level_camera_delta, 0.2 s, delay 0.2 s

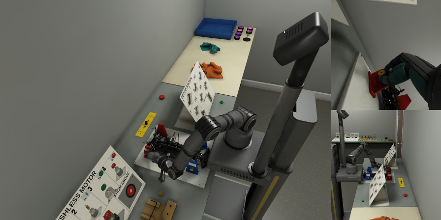R -156 1018 722, -35 67 66, -70 -65 29, 5, tips 12 28 104, 13 53 104, 6 37 54. Base. Camera 1066, -4 68 73, 100 6 0

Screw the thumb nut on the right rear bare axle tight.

R496498500483501458504t500497500i500503500m500500500 B500500500
